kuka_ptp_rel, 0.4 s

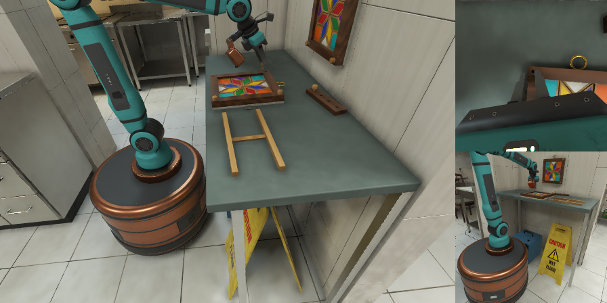R joints 3 -13 117 10 50 158, 616 5 938, 44 11 -89, 26 -97 0, 16. Camera 396 -921 1232, 4 78 -63, 99 -10 -6

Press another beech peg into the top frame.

PTP_REL {A1 -0.31, A2 1.10, A3 -0.75, A4 -0.12, A5 -0.39, A6 0.31}
GRIP(0.0)
